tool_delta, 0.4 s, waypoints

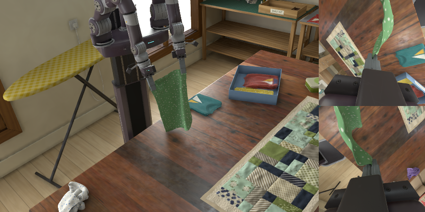R -109 867 1449, 24 94 -25, 28 -31 -91, 5. L 60 812 1511, 9 94 -34, -3 35 94, 2. Base. Camera 1214, -5 56 83, 100 9 0

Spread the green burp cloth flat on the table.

R492511479518491495495 L497506503480502479498 B500500500
